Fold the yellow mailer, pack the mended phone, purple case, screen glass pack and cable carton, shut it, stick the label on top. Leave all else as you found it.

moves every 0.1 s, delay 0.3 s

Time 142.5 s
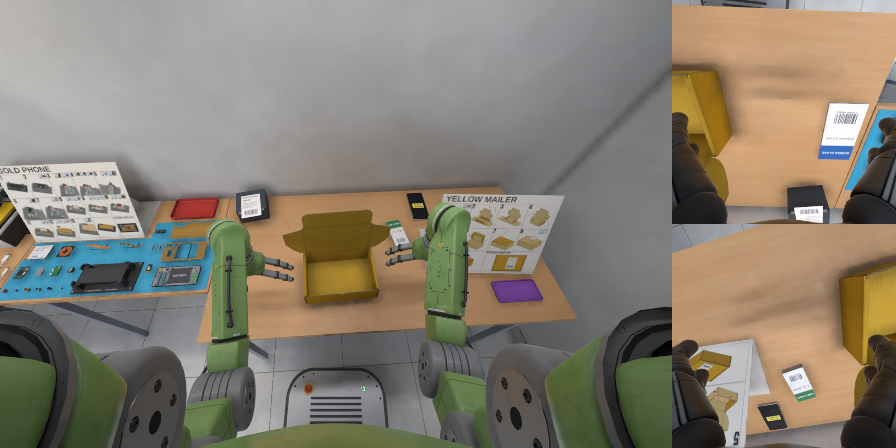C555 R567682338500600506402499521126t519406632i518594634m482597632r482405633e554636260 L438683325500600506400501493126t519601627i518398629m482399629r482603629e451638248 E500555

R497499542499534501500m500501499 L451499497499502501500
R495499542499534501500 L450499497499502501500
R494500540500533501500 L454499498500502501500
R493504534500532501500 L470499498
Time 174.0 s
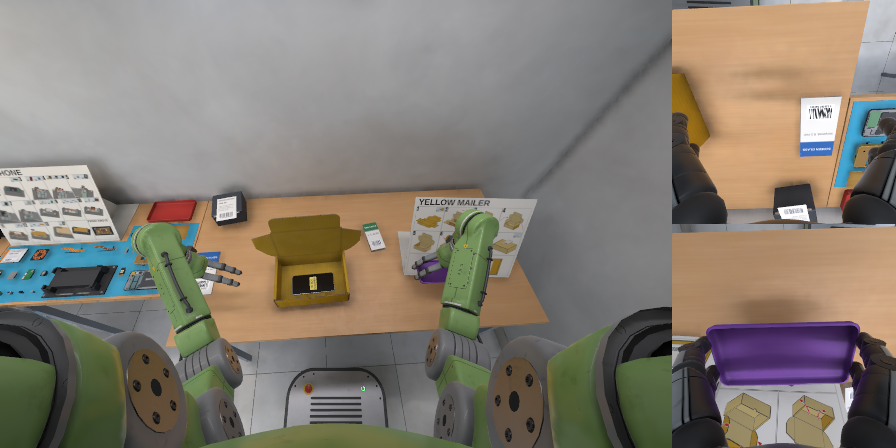C555 R586691334500600500400500494126t519416641i518583641m482583641r482416640e559638263 L400684323500600504400500500126t519601627i518398629m482399629r482603629e442637257 E500555

R480499499
R459499499
R448499498
R447498498500499500500
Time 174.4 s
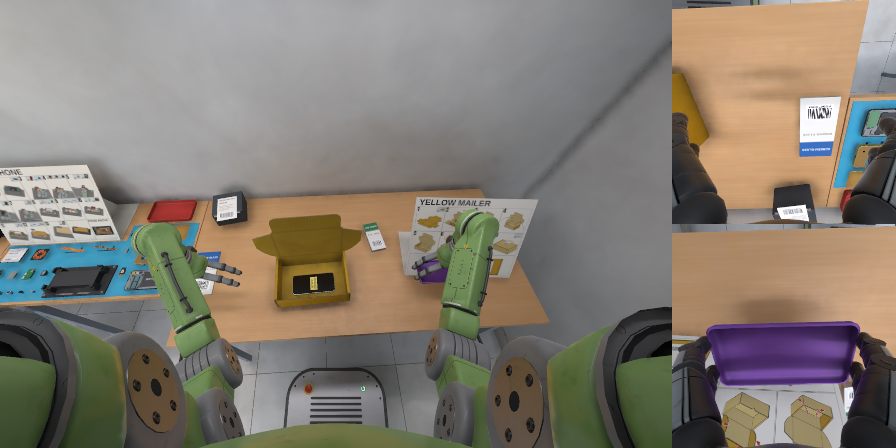C555 R586691334500600500400500494126t519416641i518583641m482583641r482416640e559638263 L400684323500600505400500500126t519601627i518398629m482399629r482603629e441637257 E500555

R448498498
R449499498
R450499498
R450499498
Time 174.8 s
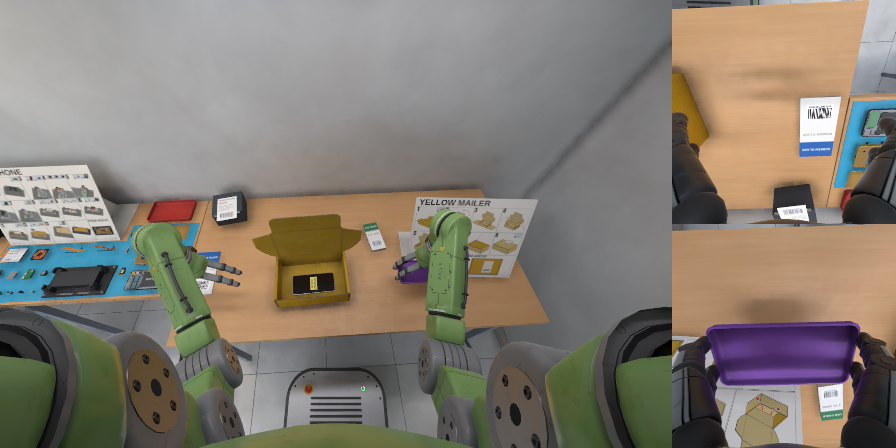C555 R568690334501600500400501493126t519416641i518583641m482583641r482416640e554639259 L401684323500600504400500500126t519601627i518398629m482399629r482603629e442637257 E500555

R449498498500499501500
R449498499
R449498499
R449499499
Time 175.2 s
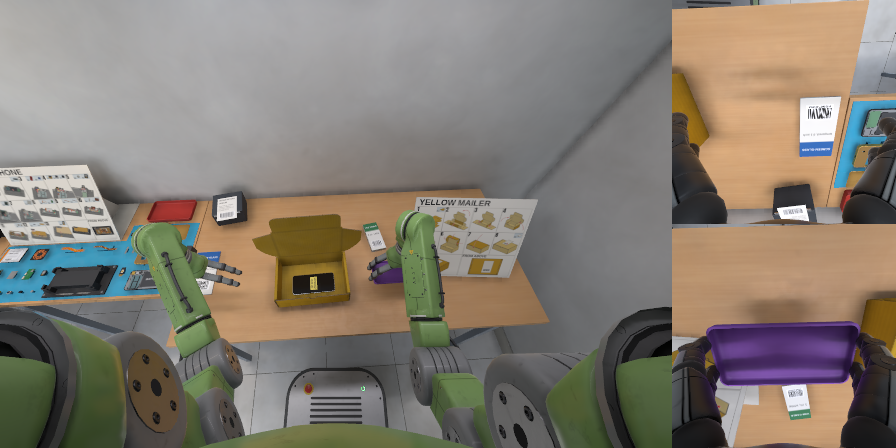C555 R547690333501600500400501493126t519416641i518583641m482583641r482416640e550640257 L400684323500600504400500500126t519601627i518398629m482399629r482603629e442637257 E500555

R449499498
R450498498
R450498499501499502500
R449498499
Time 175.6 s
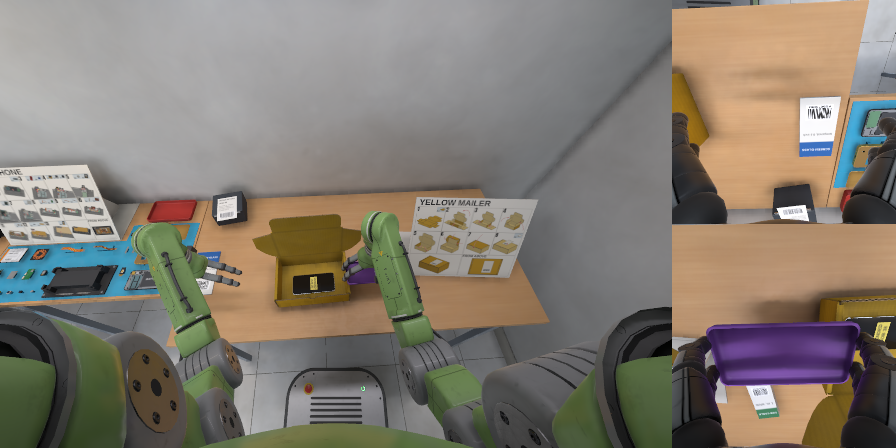C555 R526690333501600500400501492126t519416641i518583641m482583641r482416640e546640260 L401684323500600504400500500126t519601627i518398629m482399629r482603629e442637257 E500555

R449498499500499501500
R449498499
R450498499
R454498498
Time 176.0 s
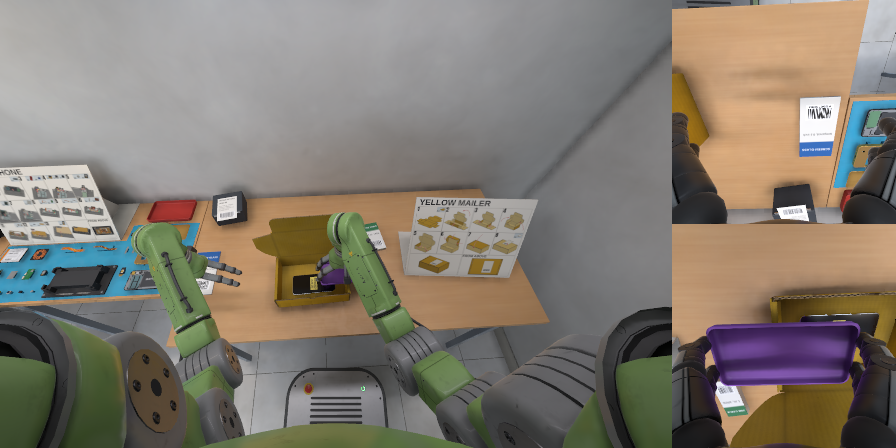C555 R505689332501600500400501491126t519416641i518583641m482583641r482416640e539639264 L401684323500600504400500500126t519601627i518398629m482399629r482603629e442637257 E500555

R470498498
R489498499
hold
hold
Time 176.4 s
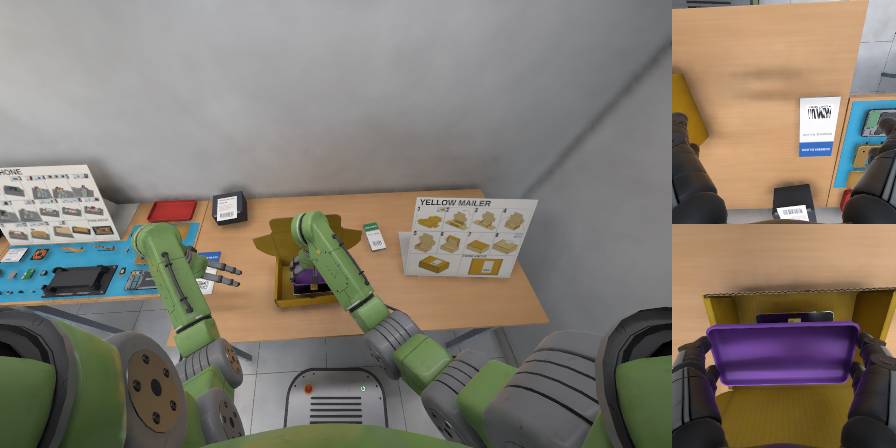C555 R484689332501600500400501491126t519416641i518583641m482583641r482416640e529636271 L401684323500600504400500500126t519601627i518398629m482399629r482603629e442637257 E500555

hold
hold
R501517500
R501534500
